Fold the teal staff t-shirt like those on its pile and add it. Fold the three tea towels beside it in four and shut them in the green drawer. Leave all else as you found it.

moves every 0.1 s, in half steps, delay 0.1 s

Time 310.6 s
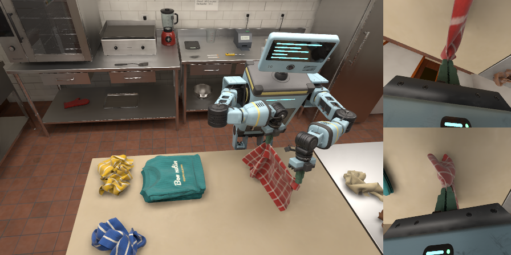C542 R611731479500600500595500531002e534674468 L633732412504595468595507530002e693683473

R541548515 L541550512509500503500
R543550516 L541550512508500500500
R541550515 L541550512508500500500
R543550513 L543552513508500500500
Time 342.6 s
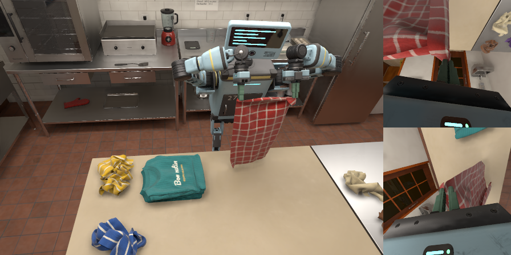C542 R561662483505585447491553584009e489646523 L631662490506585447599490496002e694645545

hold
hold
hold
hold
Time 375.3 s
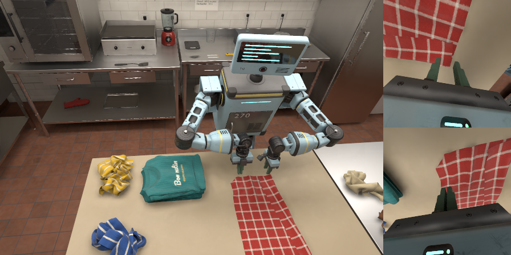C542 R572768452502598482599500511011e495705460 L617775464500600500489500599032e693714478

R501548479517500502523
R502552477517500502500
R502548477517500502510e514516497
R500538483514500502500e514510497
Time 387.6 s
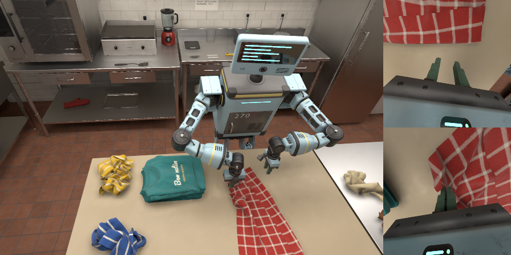C542 R560785444500600500599500510002e490713464 L617775464500600500489500599032e693714478

R452516504e464492521
R452520504
R456522505
R466522507
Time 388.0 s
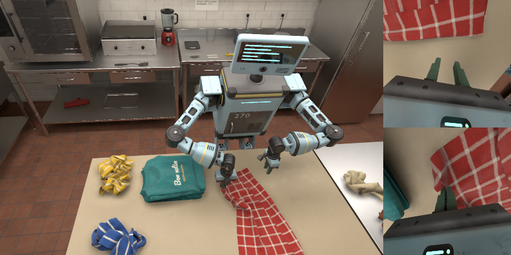C542 R549789445500600500599500510002e482712469 L617775464500600500489500599032e693714478

R476516502
R489510500
R497504500
hold
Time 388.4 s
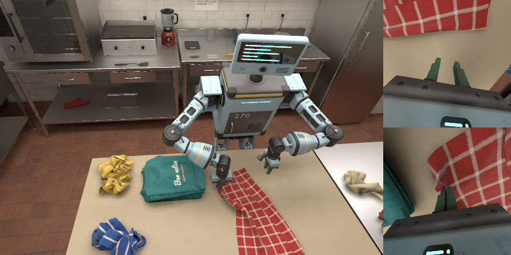C542 R545792445500600500599500510002e478713472 L617775464500600500489500599032e693714478

hold
hold
hold
R500500500500498500523
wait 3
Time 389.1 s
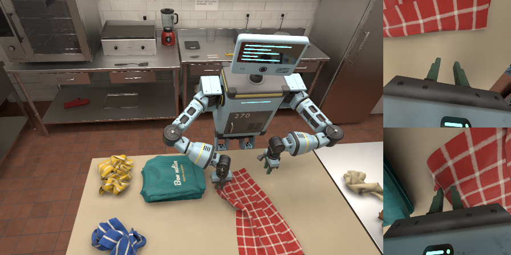C542 R545792445500600500599500511025e478713472 L617775464500600500489500599032e693714478

hold
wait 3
R497488500500502500503
R494472500500502500510
R492458500
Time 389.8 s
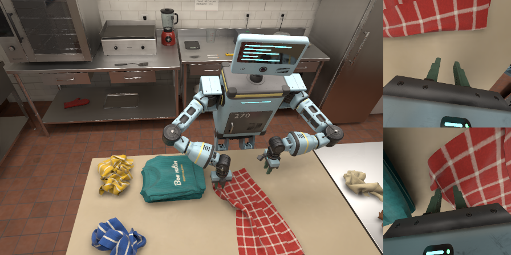C542 R545790445500600500599500510035e478713472 L617775464500600500489500599032e693714478

R492452503499498501500
R492458506499486501500
R492470509500474500504
R492476509500468500500
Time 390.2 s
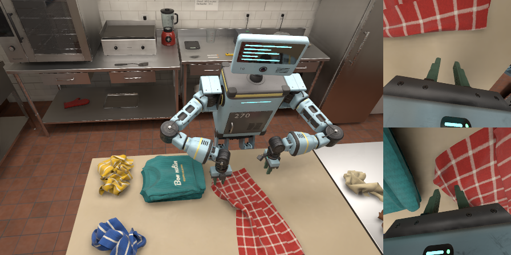C542 R543781446500600499598500518039e475709473 L617775464500600500489500599032e693714478

R493480510501466501500
R495482511501466501500
R493484513500468500504e490482504
R492486514500468500500
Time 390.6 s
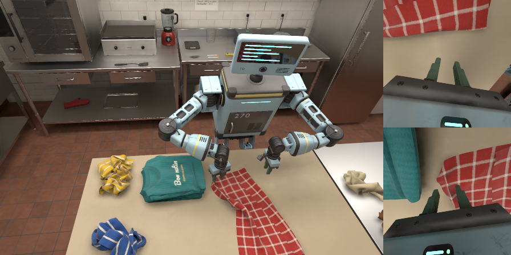C542 R542776449500600500591500542043e472706475 L617775464500600500489500599032e693714478

R492488517500468500500
R492490517500468500500
R492494517501468501503
R495498514501474501500
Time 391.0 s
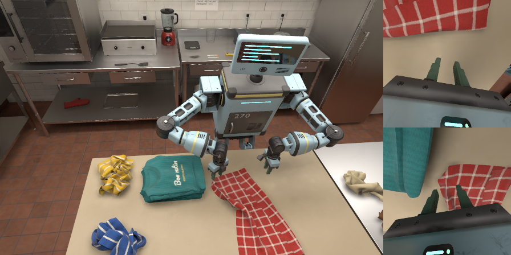C542 R540774453500600500577500563046e470703477 L617775464500600500489500599032e693714478

R496500510499482501500
R499500507
R500500503500498500500
hold
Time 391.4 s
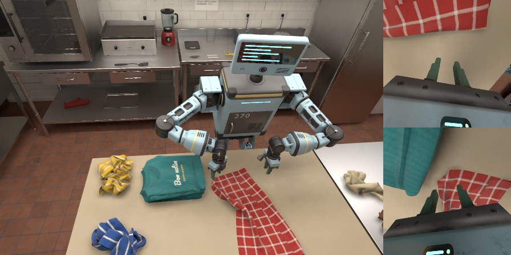C542 R539774455500600500570501572046e469703478 L617775464500600500489500599032e693714478

hold
R500506500500506500500
R501514499500514500500
R503522497501524499500
R503526497501530499500
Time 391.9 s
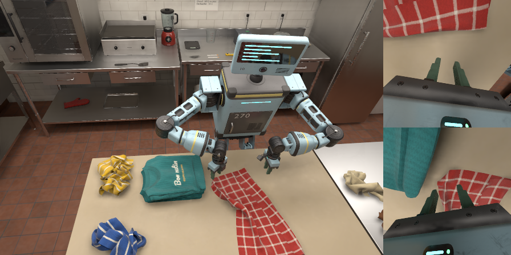C542 R539775455500600500573500568046e469704478 L617775464500600500489500599032e693714478

R503528497500530500500
R504528496500530500497
R506530497499532499497
R506530497499532499500e508510497
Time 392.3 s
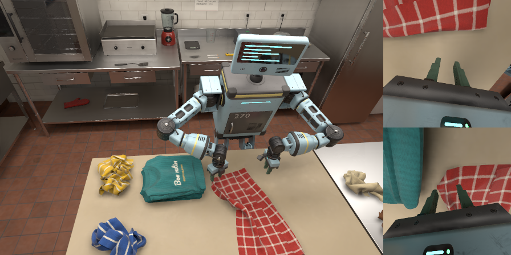C542 R540781454500600500587500550043e470707477 L617775464500600500489500599032e693714478

R504528496501532499500
R504526496501530499500
R501524499500524500500
R501516499500516500500
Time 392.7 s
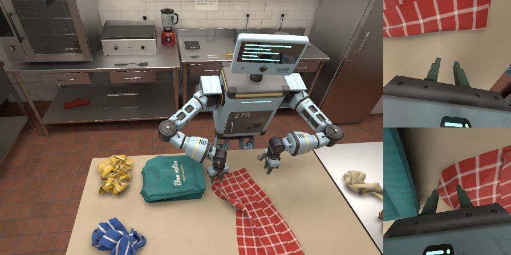C542 R541788453500600501596499527043e472710476 L617775464500600500489500599032e693714478

R501508499500508500500
hold
R500500500
hold
hold
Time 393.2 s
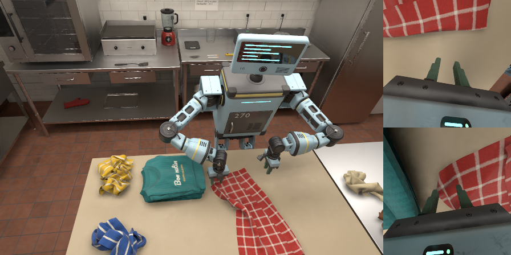C542 R541790453500600500598500519043e473712476 L617775464500600500489500599032e693714478

R500504500
R500508500
R500510500
R500512500
R500512500
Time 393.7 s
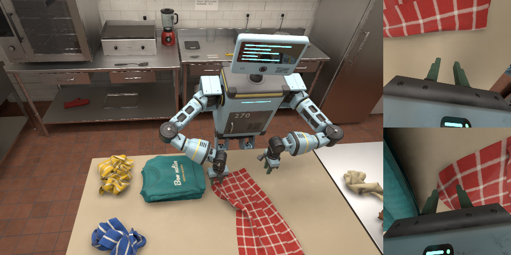C542 R541791453500600500598500520043e473713476 L617775464500600500489500599032e693714478

R500512500
R500510500
R500510500
R500512500
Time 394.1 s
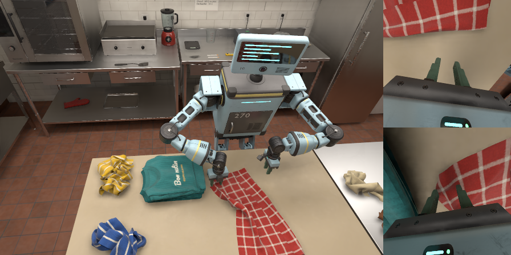C542 R541794453500600500598500520043e473714476 L617775464500600500489500599032e693714478

R500512500
R500500500
hold
hold
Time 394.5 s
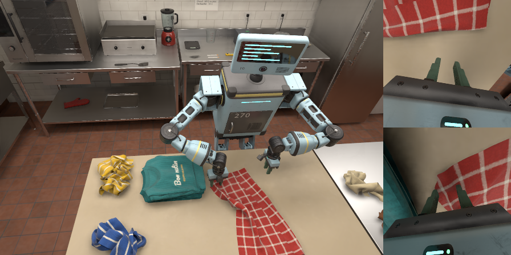C542 R541795453500600500598500520043e474714476 L617775465500600500489500599032e693714478

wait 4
R501502501
R501504501
hold
R500506500
hold
hold
hold
R500506500499500499496
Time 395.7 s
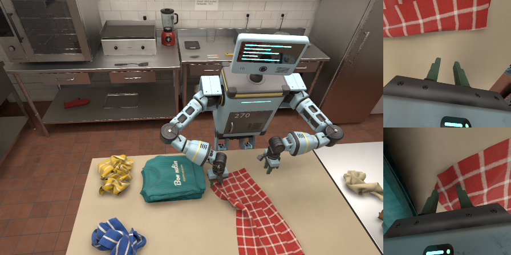C542 R541795453500600500598500520044e474715476 L617775465500600500489500599032e693714478

R501506501
R504504501501500499493
R506506503501500499493
R506506500500500500492
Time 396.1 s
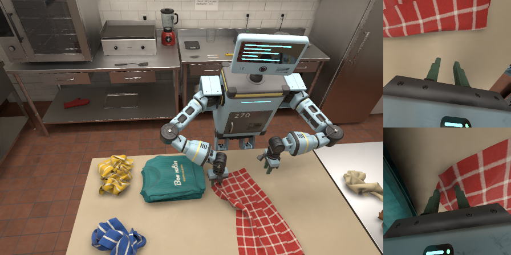C542 R542795453500600500598500519033e474715476 L617775465500600500489500599032e693714478

R506506503
R506504503
R506506503501500499497
R504506501500500497490
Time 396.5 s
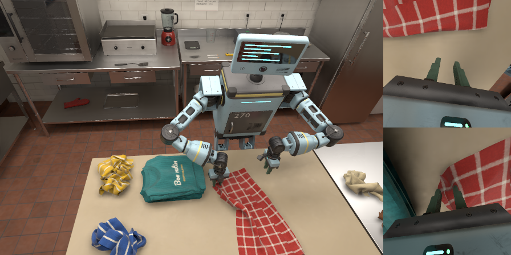C542 R543795453499600500598501519026e475715475 L617775464500600500489500599032e693714478

R504506501500500497495
R506506503
R506506503500500500496
R506506503500500500490
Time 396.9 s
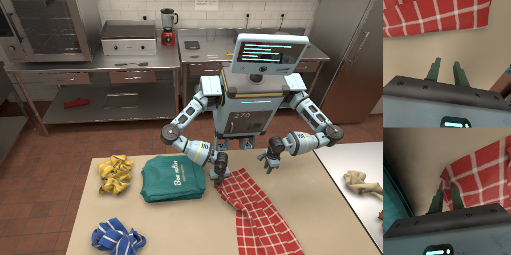C542 R544795453500600500598500519021e475715475 L617775464500600500489500599032e693714478

R506504503500500500490
R506506503501500499493
R507506501501500499493
R510506501500500500494
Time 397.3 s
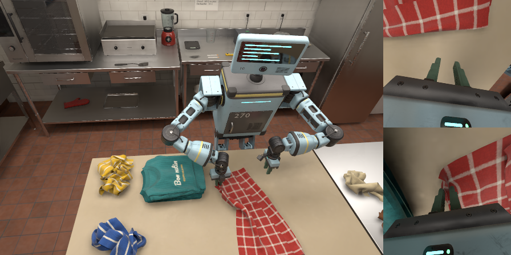C542 R545795453500600500598500519013e476716475 L617775464500600500489500599032e693714478

R509506503500500500494
R506506503500500500494
hold
hold
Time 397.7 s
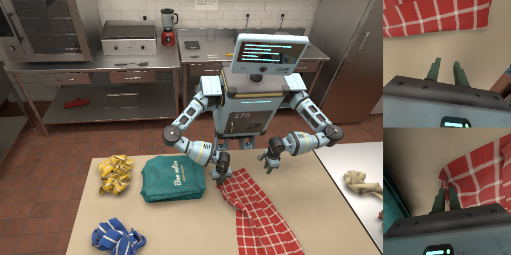C542 R546795454500600499598500519012e477716474 L617775464500600500489500599032e693714478

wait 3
R499498501
R499496501
R497490500
R494484500
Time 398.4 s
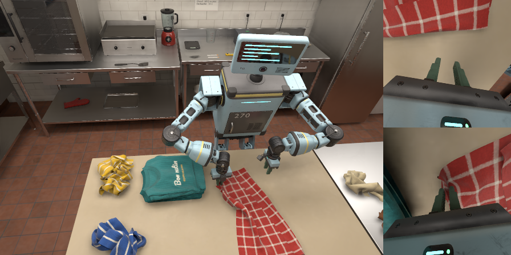C542 R546795454500600500598500519012e477716474 L617775464500600500489500599032e693714478

R494482500503500500500
R496482502
R499484501
R499488501
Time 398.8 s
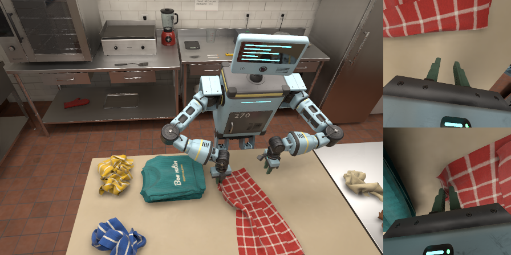C542 R545791454500600501598499519012e475714475 L617775464500600500489500599032e693714478

hold
hold
hold
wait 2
R497494500 L504496490500508500500
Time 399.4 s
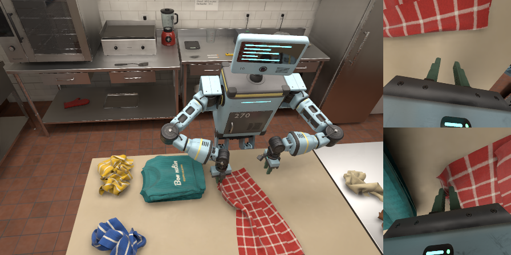C542 R545789454500600501598500519012e475713475 L617775464500600500489500599032e693714478

R493486502 L507492479500516500500
R492478503 L510486466500524500500
R489474506499498501500 L513482457500532500503
R489470506 L514482453500536500500
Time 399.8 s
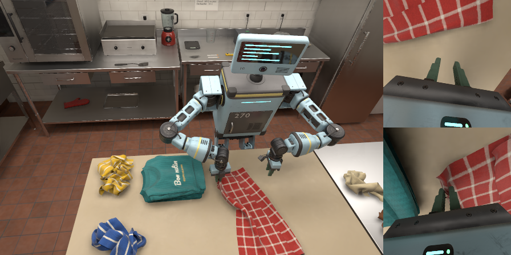C542 R544786455500600501598500519012e473712476 L619773459500600500503500600032e693712478

R489468506 L516484454500536500500
R487466507 L516486454499534499500
R487466507 L514488453499534499504
R487466507 L513490454500534500500
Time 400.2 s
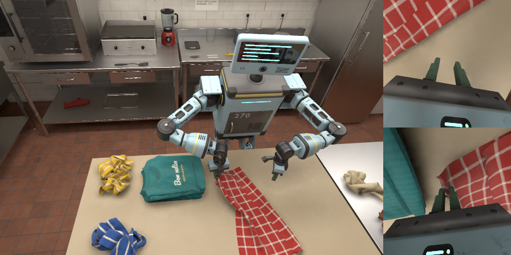C542 R541778456500600500598500520012e470709478 L622769448500600500530500595039e694708477

R489466509 L513492454500536500500
R490464510 L513494454500536500500
R492464509e489476506 L513496454500534500500
R489462509 L513498454499534499500
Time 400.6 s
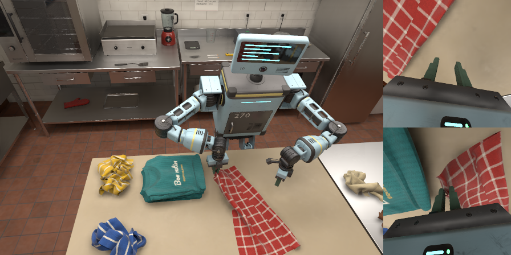C542 R539770458500600500598500520012e467705480 L625768438500600500554500584039e692705476

R489462509 L512500456499536499503
R489460512 L510500454500536500500
R490460513 L510500454500536500500
R492460512 L510500454500536500500
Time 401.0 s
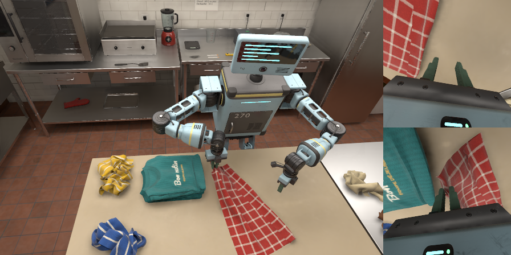C542 R537762461500600500598500520012e464700483 L628768428500600500575500566042e689704474

R490460510 L509500456500534500500
R490458513 L507500455499534499500
R489456514 L507500455499536499500
R489454514 L507500455500536500500
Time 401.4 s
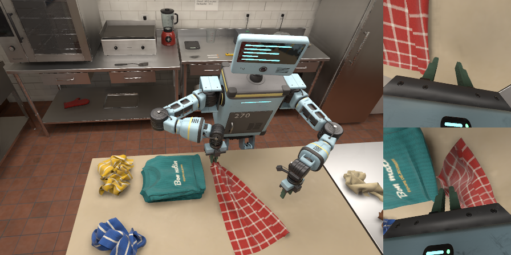C542 R535752463500600500598500520012e462697485 L629768418500600500590500544042e685704472

R492456514 L507500455500534500503
R495464511 L505500463499528499500
R495476509 L504500476499518499500
R496488504 L501500487500510500500
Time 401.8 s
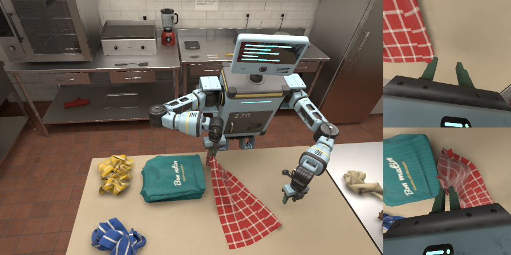C542 R533744466500600500598500520012e460693488 L631768409500600500598500522045e678703470

R499496501499500501500
L500500500
hold
hold
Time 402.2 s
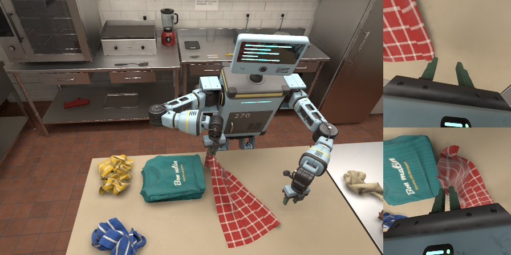C542 R533743467500600500598500520012e460693488 L631768408500600500598500519045e677703469

hold
hold
hold
hold
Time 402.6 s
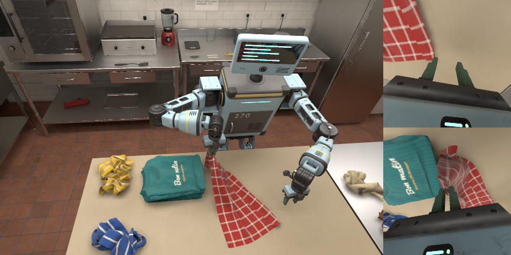C542 R533743467500600500598500520012e460693488 L631768408500600500598500519045e677703469

hold
hold
hold
hold
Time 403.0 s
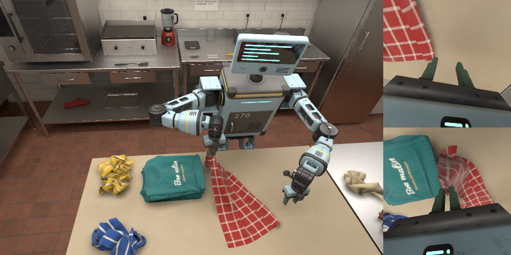C542 R533743467500600500598500520012e460693488 L631768408500600500598500519045e677703469

hold
hold
hold
hold
hold
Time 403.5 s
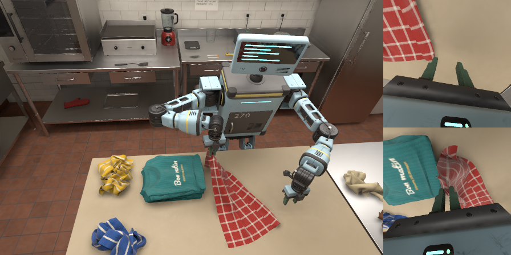C542 R533743467500600500598500520012e460693488 L631768408500600500598500519045e677703469

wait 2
R503500500
B500499500
R506500500 B500497500
R506500500 B500496500
